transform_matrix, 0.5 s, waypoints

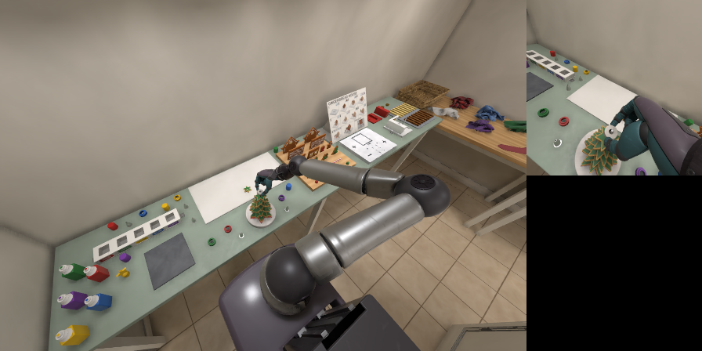R 424 -148 217, -6 36 -93, 99 16 0, 11, tips 15 28 124, 15 63 125, 7 45 63, -10 42 56, -22 41 51. Base. Camera 6 109 890, 55 -36 -76, -55 -84 0
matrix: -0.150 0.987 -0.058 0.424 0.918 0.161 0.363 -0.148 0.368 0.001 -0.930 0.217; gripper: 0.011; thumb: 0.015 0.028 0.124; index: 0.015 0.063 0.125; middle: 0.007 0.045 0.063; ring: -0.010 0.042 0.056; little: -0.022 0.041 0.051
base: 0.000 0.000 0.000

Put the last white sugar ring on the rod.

matrix: -0.149 0.987 -0.057 0.424 0.918 0.160 0.363 -0.149 0.367 0.002 -0.930 0.196; gripper: 0.000; thumb: 0.016 0.037 0.122; index: 0.017 0.052 0.122; little: -0.021 0.041 0.051
